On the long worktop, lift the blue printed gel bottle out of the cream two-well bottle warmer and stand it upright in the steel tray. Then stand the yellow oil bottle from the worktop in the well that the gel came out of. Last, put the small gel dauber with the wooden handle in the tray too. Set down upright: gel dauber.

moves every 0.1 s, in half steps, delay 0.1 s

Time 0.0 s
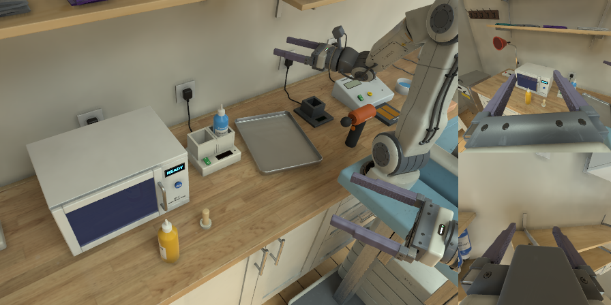C545 R543624490415507551448502414080e612565410 L550609334415507553551484584080e660565325

hold
R496506499503496495500
R489514497506490486500
R479530494513480473500
R472542489520470461500
R465552487526462453500
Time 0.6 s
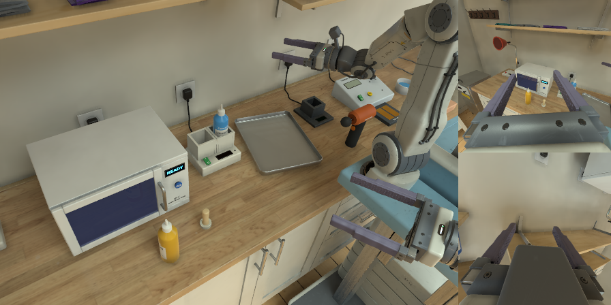C545 R541627490412513546455510411080e611565412 L550609334415507553551484584080e660565325

R463554488529458450500
R465556487531456451500
R467554487534454452500
R469554488536454454500
R469552488538454453500
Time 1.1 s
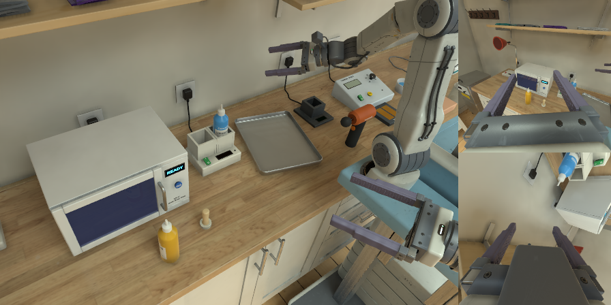C545 R534638487410536524491540409080e609566419 L550609334415507553551484584080e660565325

R472552489539454455500
R472550489540454457500
R474550491540454459500
R475548493541452461500
R475548493541452463500
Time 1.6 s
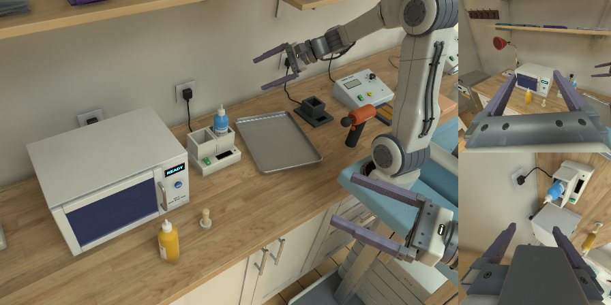C545 R528648485418557510531558425080e604568425 L550609334415507553551484584080e660565325

R475546493544452464500
R476546495544452464500
R476546495544450466500
R476546497542450467500
R476546497543448469500
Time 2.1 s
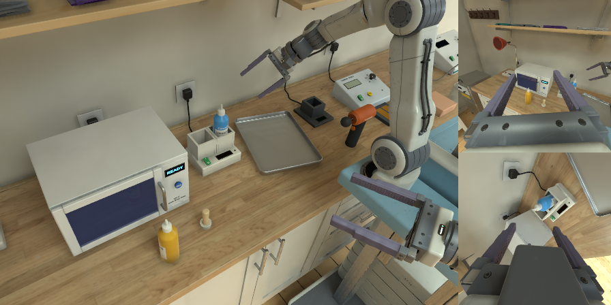C545 R523658484435576504570562466080e598570429 L550609334415507553551484584080e660565325

R476544497543448469500
R476544497543448471500
R474544497543448471500
R475542499544448472500
R475542499542446473500
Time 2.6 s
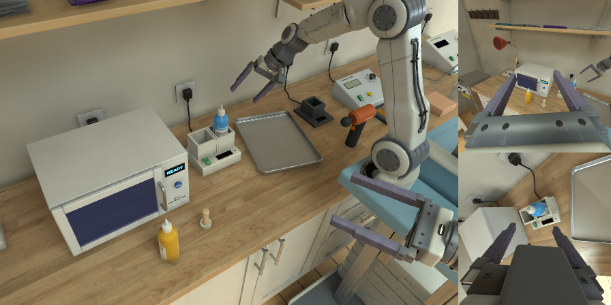C545 R518668483451587508587548513080e591573431 L550609334415507553551484584080e660565325

R475542499542444473500
R473542500540444474500
R473542500541444476500
R471540500539444476500
R473540500537444479500
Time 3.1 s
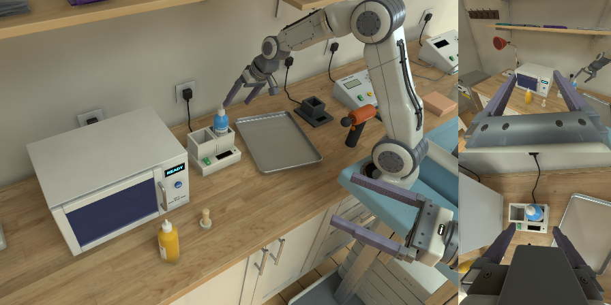C545 R512676483462591518579521558080e582576432 L550609334415507553551484584080e660565325

R477532499532452482500
R483524499523464487500
R489514499514480492500
hold
hold
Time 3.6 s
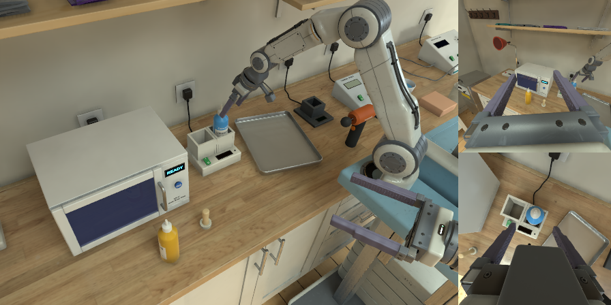C545 R508682483467591525560501580080e576579432 L550609334415507553551484584080e660565325

hold
hold
R492518507
R484540515
R470570526
R462588532500500500485
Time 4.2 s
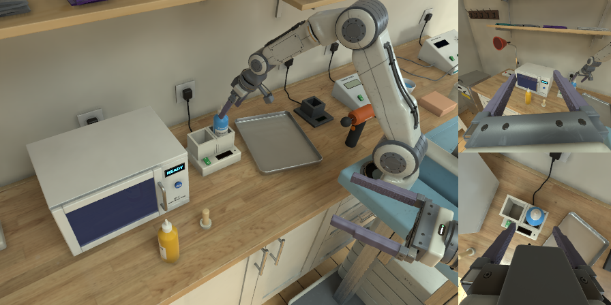C545 R507684484467591525560500580080e574581433 L550609334415507553551484584080e660565325

R460590533
R464584527
R475564520
R483544513
R492524507
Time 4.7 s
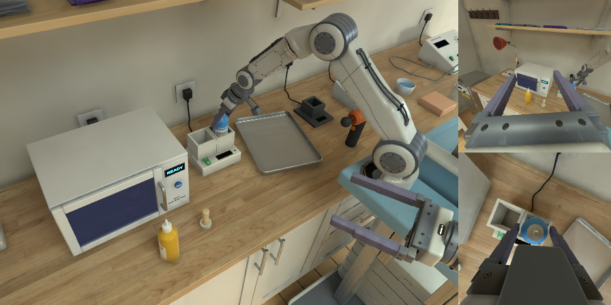C545 R500700489467591525560500580065e564593441 L550609334415507553551484584080e660565325

hold
hold
R500500500500500500484
hold
hold
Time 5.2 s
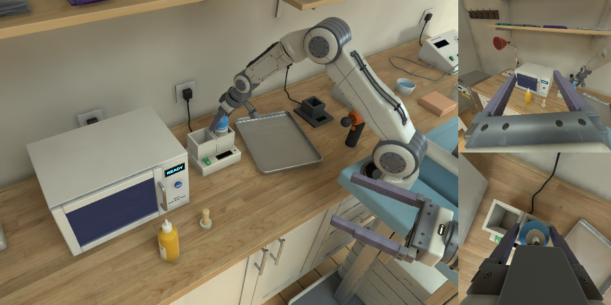C545 R498704490467591525560500580065e562596443 L550609334415507553551484584080e660565325

hold
R500496500
R500476500500500500495
R500448500
R498412501
R500390500
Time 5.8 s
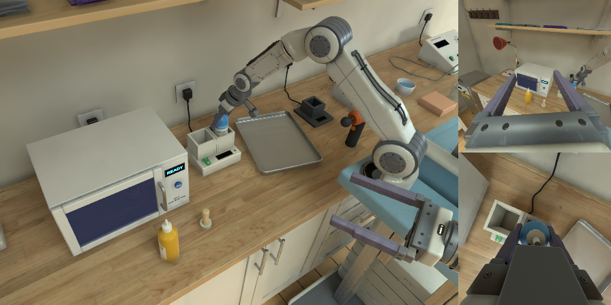C545 R498702490467591525560500580053e563594442 L550609334415507553551484584080e660565325

R500388500
R500402500
R500436500
R500466500
hold
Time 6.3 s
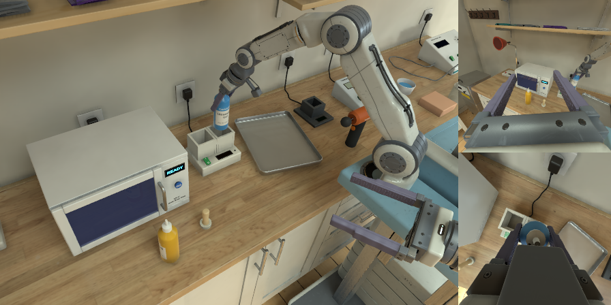C545 R498682490467591525560500580053e569586437 L550609334415507553551484584080e660565325

hold
hold
R521496508500504500500
R544494521500508500500
R577492536500514500500
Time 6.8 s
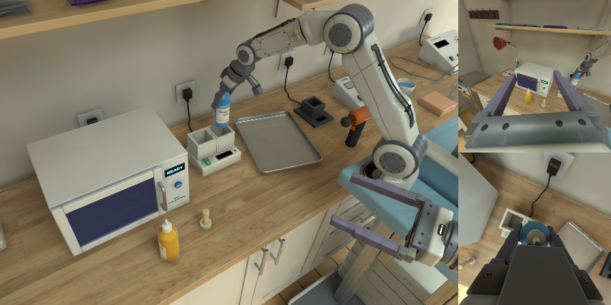C545 R500680491467591525561500579053e570585437 L550609334415507553551484584080e660565325

R599492546500520500500
R616504554500524500500
R620520554500526500500
R618544553500526500500
R610560549500526500500
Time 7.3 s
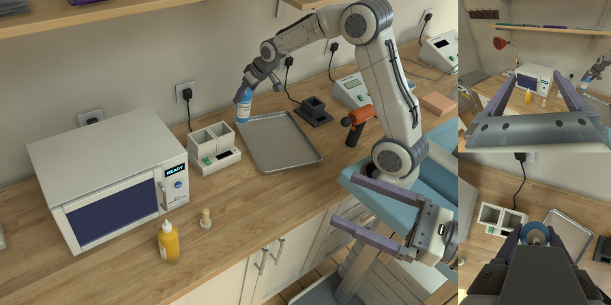C545 R520682501471591530572500569053e579580439 L550609334415507553551484584080e660565325

R603576545500524500500
R593588541499522498500
R584592538499520498500
R574592532499518498500
R552590522500512500500
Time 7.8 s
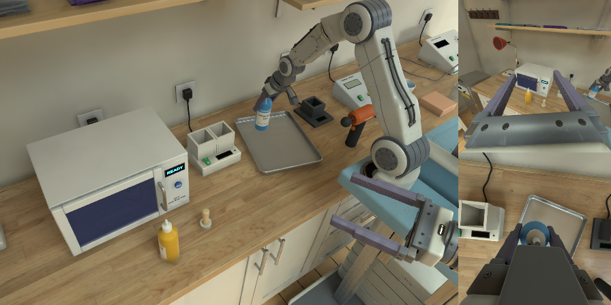C545 R540698510476591534582500557053e583584447 L550609334415507553551484584080e660565325

R531584512
R512570505
R504550501
R502528499
R500516500500500500517
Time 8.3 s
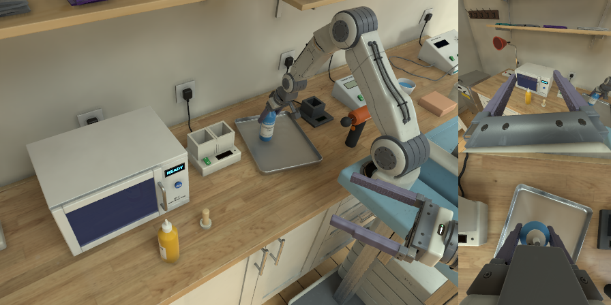C545 R545714512478591535585500553053e580593457 L550609334415507553551484584080e660565325

hold
R499502498
hold
hold
hold
hold
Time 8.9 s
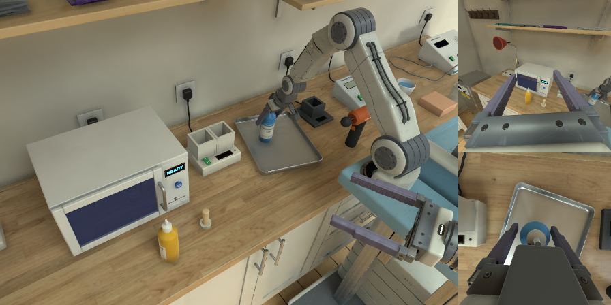C545 R545715512478591535585500553070e580594457 L550609334415507553551484584080e660565325

hold
R513492480500500500510
R523482458
R529468421500496500500
R521460396501490502500
R497460376501480502500
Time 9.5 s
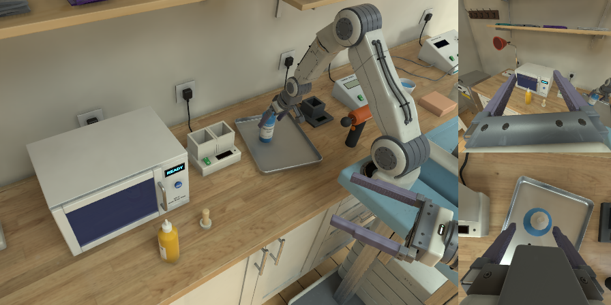C545 R548712504477591535584500554080e581590454 L550609334415507553551484584080e660565325

R472466369501474502500
R445472368500468500500
R431478370500464500500
R423480373500460500500
R421480373500458500500
